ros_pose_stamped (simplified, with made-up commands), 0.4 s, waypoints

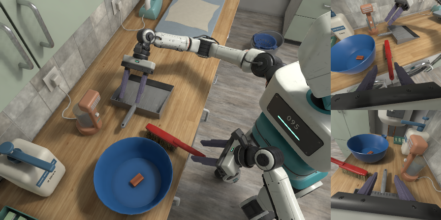R 555 -424 138, 55 55 -63, 71 -71 1, 62. L 406 -92 134, 40 -62 -68, -85 -53 -1, 62. Camera 673 179 919, -24 -51 -82, -91 42 0
right_pose: {position: {x: 0.5547, y: -0.4244, z: 0.1378}, orientation: {x: -0.834, y: -0.346, z: -0.398, w: 0.162}}
right_gripper: {position: 0.0618}
left_pose: {position: {x: 0.4064, y: -0.0922, z: 0.1343}, orientation: {x: 0.801, y: -0.443, z: 0.354, w: 0.190}}
left_gripper: {position: 0.0618}

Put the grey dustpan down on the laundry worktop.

right_pose: {position: {x: 0.5445, y: -0.4349, z: 0.1597}, orientation: {x: -0.834, y: -0.346, z: -0.398, w: 0.163}}
left_pose: {position: {x: 0.4062, y: -0.0921, z: 0.1342}, orientation: {x: 0.801, y: -0.443, z: 0.354, w: 0.190}}
